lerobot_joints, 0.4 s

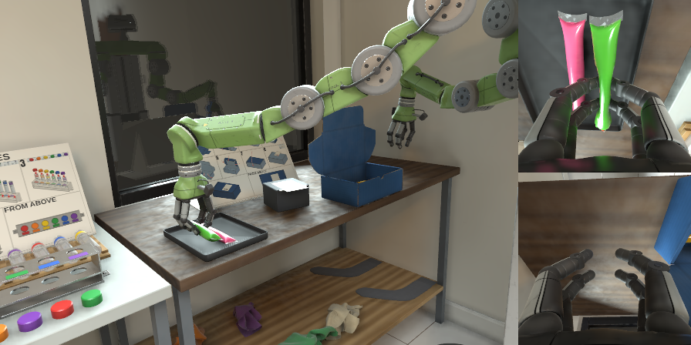R joints 23 -17 78 47 46 -122 -69, 507 -361 137, 16 0 -99, 1 100 0, 31, tips 19 -24 147, 18 23 146, -18 24 147, -18 -23 147. L joints 37 46 8 32 32 -103 -92, 551 544 43, 1 0 -100, -4 100 0, 2, tips 18 9 145, 18 -9 144, -18 -9 144, -18 8 144. Torso joints 714. Base. Camera -330 1006 426, 76 -60 -24, -63 -78 -7
{"right_j1.pos": 23.0, "right_j2.pos": -17.2, "right_j3.pos": 78.0, "right_j4.pos": 46.5, "right_j5.pos": 45.7, "right_j6.pos": -122.2, "right_j7.pos": -69.4, "right_grip.pos": 25, "right_thumb_x.pos": 18.7, "right_thumb_y.pos": -24.0, "right_thumb_z.pos": 146.5, "right_index_x.pos": 18.4, "right_index_y.pos": 23.4, "right_index_z.pos": 146.4, "right_middle_x.pos": -18.4, "right_middle_y.pos": 23.7, "right_middle_z.pos": 146.7, "right_ring_x.pos": -18.4, "right_ring_y.pos": -23.5, "right_ring_z.pos": 146.6, "left_j1.pos": 36.5, "left_j2.pos": 46.3, "left_j3.pos": 7.7, "left_j4.pos": 31.7, "left_j5.pos": 32.4, "left_j6.pos": -102.9, "left_j7.pos": -92.2, "left_grip.pos": 2, "left_thumb_x.pos": 18.3, "left_thumb_y.pos": 9.3, "left_thumb_z.pos": 144.5, "left_index_x.pos": 18.4, "left_index_y.pos": -9.0, "left_index_z.pos": 144.1, "left_middle_x.pos": -18.4, "left_middle_y.pos": -8.7, "left_middle_z.pos": 144.3, "left_ring_x.pos": -18.4, "left_ring_y.pos": 8.4, "left_ring_z.pos": 144.2, "t1.pos": 714.0, "forward.pos": 0.0, "left.pos": 0.0, "turn_left.pos": 0.0}

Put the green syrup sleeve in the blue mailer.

{"right_j1.pos": 23.0, "right_j2.pos": -17.1, "right_j3.pos": 77.8, "right_j4.pos": 46.5, "right_j5.pos": 45.6, "right_j6.pos": -122.0, "right_j7.pos": -69.5, "right_grip.pos": 25, "right_thumb_x.pos": 18.7, "right_thumb_y.pos": -23.6, "right_thumb_z.pos": 147.0, "right_index_x.pos": 18.4, "right_index_y.pos": 23.8, "right_index_z.pos": 146.5, "right_middle_x.pos": -18.4, "right_middle_y.pos": 24.0, "right_middle_z.pos": 146.8, "right_ring_x.pos": -18.4, "right_ring_y.pos": -23.8, "right_ring_z.pos": 146.7, "left_j1.pos": 36.5, "left_j2.pos": 42.5, "left_j3.pos": 14.1, "left_j4.pos": 39.6, "left_j5.pos": 40.0, "left_j6.pos": -117.9, "left_j7.pos": -84.6, "left_grip.pos": 0, "left_thumb_x.pos": 18.3, "left_thumb_y.pos": 9.8, "left_thumb_z.pos": 145.9, "left_index_x.pos": 18.4, "left_index_y.pos": -9.7, "left_index_z.pos": 145.6, "left_middle_x.pos": -18.4, "left_middle_y.pos": -9.5, "left_middle_z.pos": 145.8, "left_ring_x.pos": -18.4, "left_ring_y.pos": 9.2, "left_ring_z.pos": 145.6, "t1.pos": 714.9, "forward.pos": 0.0, "left.pos": 0.0, "turn_left.pos": 0.0}
